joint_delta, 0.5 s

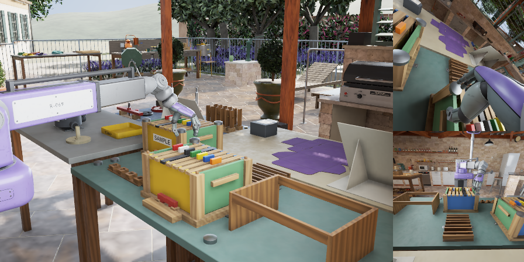R joints -13 90 190 -28 -64 49, 807 110 992, 0 -1 -100, 87 -50 0, 58, tips 15 12 122, 21 88 123, 4 83 123, -13 83 120, -28 85 106. Torso joints 691. Base. Camera -146 -1085 1398, 62 74 -25, 76 -65 0

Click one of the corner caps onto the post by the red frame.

R500473498495526516499t500500500i500502500m500499500r500501500l500499500 B500500500
